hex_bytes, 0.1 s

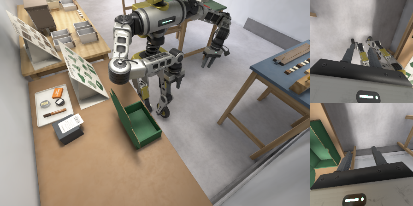R 127 630 603, 7 99 -10, 81 0 59, 59. L 356 615 804, -19 97 -15, -92 -23 -32, 41. Base. Camera 806, 2 79 62, 100 -3 0

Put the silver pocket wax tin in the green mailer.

800800800800800800759800800800800800800A1270C8047DD
